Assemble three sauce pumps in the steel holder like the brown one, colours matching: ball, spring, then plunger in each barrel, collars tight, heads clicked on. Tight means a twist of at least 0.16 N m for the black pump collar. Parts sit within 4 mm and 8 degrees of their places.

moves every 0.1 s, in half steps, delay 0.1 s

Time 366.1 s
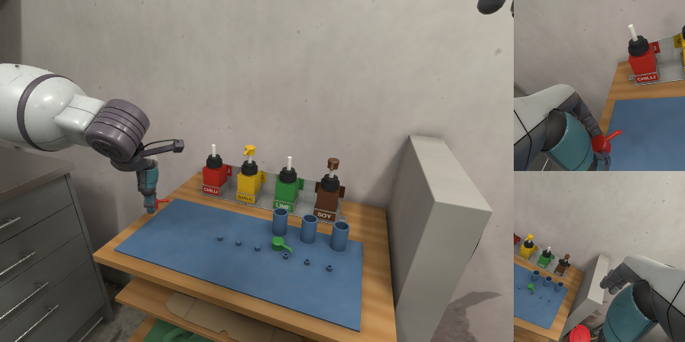C527 R543491301500600501546500589119t521486652i530630654m506630655e582508204 L438595396499600499523500403011t522463653i523419654m509445580e332520377

L534454556501570497500e455478480
L534460556501570497500
L534462556501568497500
L534464556501568495500
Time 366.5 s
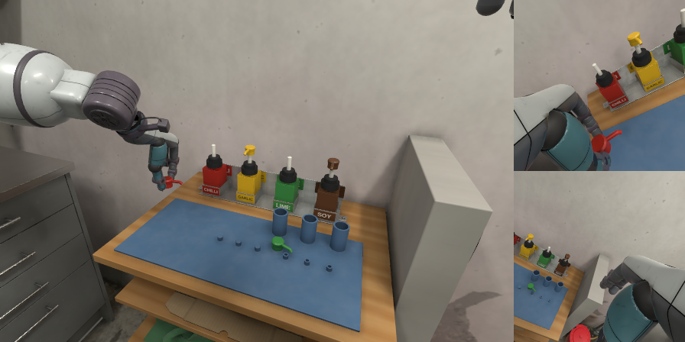C527 R543491301500600500546500589119t521486652i530630654m506630655e582509204 L445586408498600499473499404011t522463653i523419654m509444579e324516374

L533466557500568496500e483492492
L533470557500570496500e496494498
L535470558500568496500e507496503
L533478555500564496500e520504509
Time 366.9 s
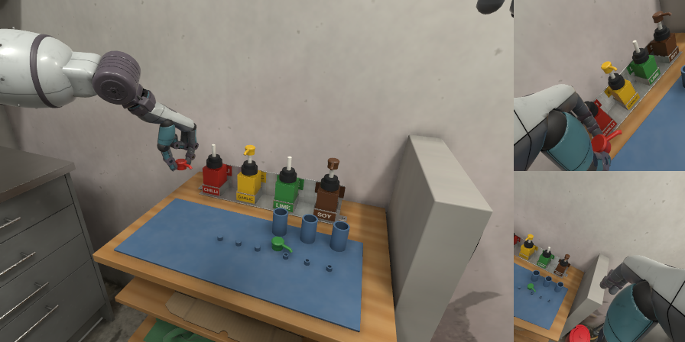C527 R543491301500600500546500589119t521486652i530630654m506630655e582508203 L452579419498600500430499428011t522463653i523419654m509444579e322514373

L534474552500562496500e532504513
L530482550500560496500
L531480551501560497500e557536524
L532482553499562498500e573550528
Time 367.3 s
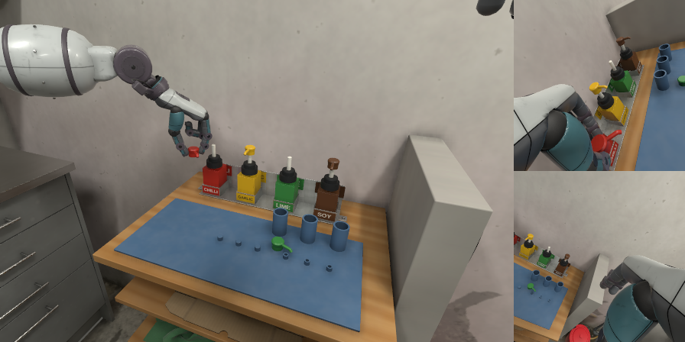C527 R543491301500600500546500589119t521486652i530630654m506630655e582508204 L459574430500600500406500466011t522463653i523419654m509444579e329515376

L534486556499566498500
L535490558500568500500
L537488557500568500500
L534498547500560500500
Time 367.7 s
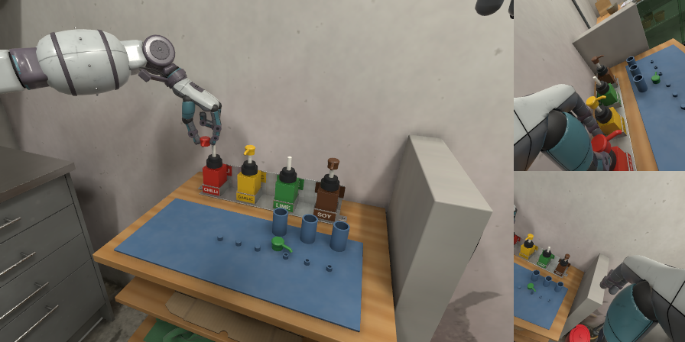C527 R543491301500600500546500589119t521486652i530630654m506630655e583509204 L466570442501600500401501513011t522463653i523419654m509444579e347524382

L526512535500548500500
L516516523501530502500e585498505
L506510510502514503500
hold
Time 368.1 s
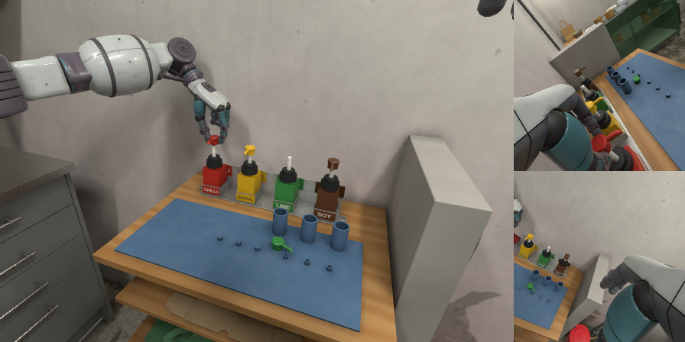C527 R544491301500600500546500589119t521486652i530630654m506630655e583509204 L471572448502600498409502542011t522463653i523419654m509444579e371527384

hold
hold
L497500499500496500500
L496502500500492500500
